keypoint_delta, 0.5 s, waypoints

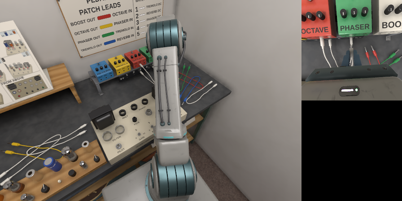R 50 545 793, -19 94 28, 82 0 57, 11. Base. Head -30 50. Camera 666, 0 76 65, 100 0 0

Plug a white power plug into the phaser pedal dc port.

R499513525509501509492501496 B500500500
